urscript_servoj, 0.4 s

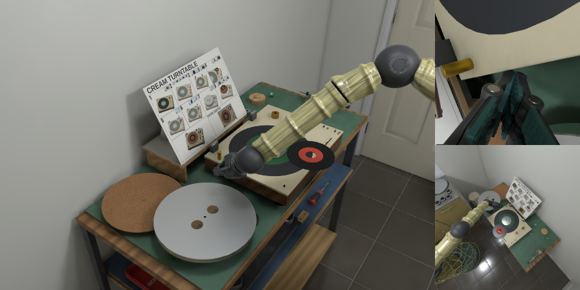R joints 109 -3 33 69 79 49 40, 1019 13 94, 64 -29 -71, -45 61 -66, 3. Torso joints 717. Base. Camera 414 934 1042, 45 -66 -60, -83 -55 -1
servoj([1.8971, -0.0596, 0.5762, 1.2015, 1.3873, 0.8525, 0.7043])
rq_move(248)
set_torso([0.717])
set_base([0.000, 0.000, 0.0000])

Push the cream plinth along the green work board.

servoj([1.9083, -0.0306, 0.5596, 1.2355, 1.3820, 0.8565, 0.7127])
rq_move(242)
set_base([0.000, 0.000, 0.0019])
